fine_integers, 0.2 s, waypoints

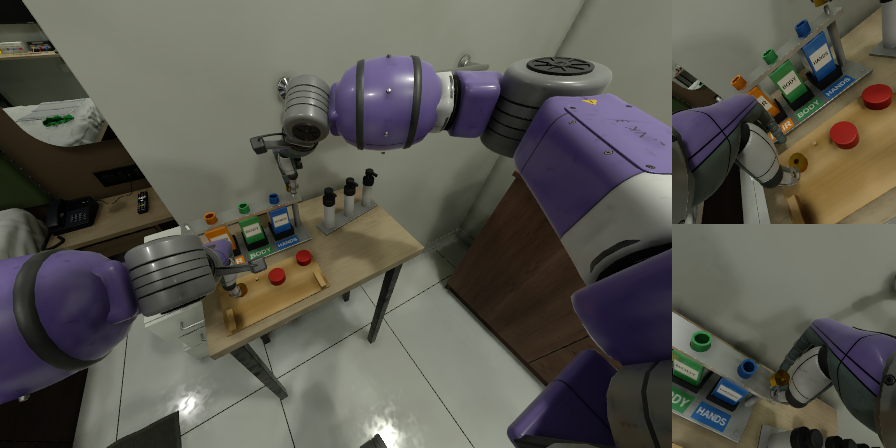R 624 -155 145, 4 0 -100, 100 0 4, 13, tips 15 27 124, 16 65 125, 7 45 64, -10 43 57. L 495 25 51, 3 -1 -100, -100 8 -3, 24, tips 15 -20 124, 15 -74 125, 6 -44 74, -10 -40 66. Base. Head -29 45. Camera 185 -39 450, 62 -34 -70, -48 -88 0
62372,-15491,14549,22014,22062,420,1270,1505,2725,12430,1557,6509,12507,674,4482,6393,-987,4268,5674,49489,2507,5139,-21137,22985,-406,2407,1526,-1978,12420,1533,-7420,12547,615,-4352,7441,-994,-4017,6601,0,0,0,-4990,7813

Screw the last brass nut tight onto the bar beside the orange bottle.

62347,-15482,14574,22020,22056,421,0,1513,3287,12313,1634,5963,12415,674,4486,6500,-989,4344,5605,49489,2508,4639,-21137,22984,-404,2411,1548,-2025,12423,1522,-7438,12548,611,-4358,7489,-994,-4017,6679,-4,-15,0,-4990,7808
